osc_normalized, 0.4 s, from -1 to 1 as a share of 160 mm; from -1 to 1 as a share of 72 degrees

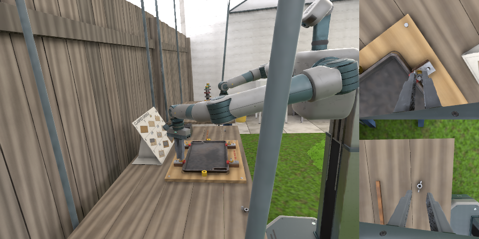R 474 -586 889, 0 0 -100, -99 15 0, 34. L 722 38 853, 0 0 -100, 90 -44 0, 15. Base. Camera 487 1111 1372, 20 -94 -27, -98 -18 -8

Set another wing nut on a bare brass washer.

[-0.011, -0.006, -0.259, 0.001, 0.000, -0.052, 0.47, -0.005, -0.002, 0.000, 0.002, 0.001, 0.001, 0.45, 0.000, 0.000, 0.000]
